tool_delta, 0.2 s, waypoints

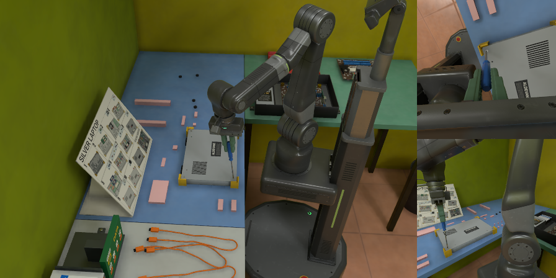R 77 976 1102, 14 99 -4, -95 14 29, 13. Base. Camera 1151, 0 65 76, 100 0 0

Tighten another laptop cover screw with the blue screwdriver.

R500501499500500467491 B500500500
